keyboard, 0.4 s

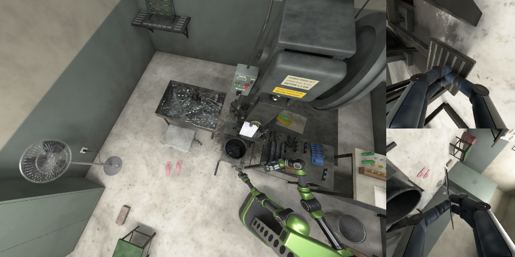R 594 1325 65, -92 32 -24, -11 -77 -63, 0, tips 0 -8 144, 12 5 145, -12 5 146. L 501 2032 53, 3 77 64, -3 64 -77, 0, tips 0 -2 142, 12 -7 146, -12 -6 147. Base. Camera 2167, -8 94 33, 100 9 0

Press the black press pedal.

L> r30 thumb 0 5 1 index 0 -6 1 middle 0 -6 1
